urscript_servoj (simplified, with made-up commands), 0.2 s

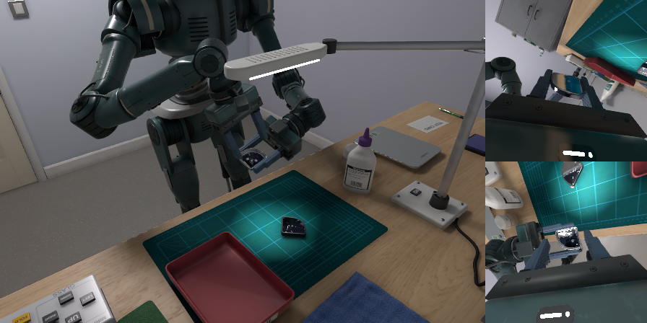R joints 48 44 -36 107 -110 97 52, 484 -204 161, 20 28 -94, -10 -95 -30, 66. L joints 39 -6 -40 65 -95 63 -54, 470 -195 107, -11 -95 -31, 96 -3 -26, 52. Torso joints 475. Camera 963 -658 535, -63 56 -54, 68 73 -3
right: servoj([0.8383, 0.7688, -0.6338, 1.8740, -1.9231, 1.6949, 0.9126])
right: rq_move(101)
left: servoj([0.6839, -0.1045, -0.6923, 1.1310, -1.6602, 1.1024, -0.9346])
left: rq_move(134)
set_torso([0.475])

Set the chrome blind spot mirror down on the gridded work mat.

right: servoj([0.8442, 0.7754, -0.6268, 1.8875, -1.9046, 1.7129, 0.9256])
left: servoj([0.6715, -0.1212, -0.6583, 1.1306, -1.6877, 1.1252, -0.6185])
left: rq_move(157)
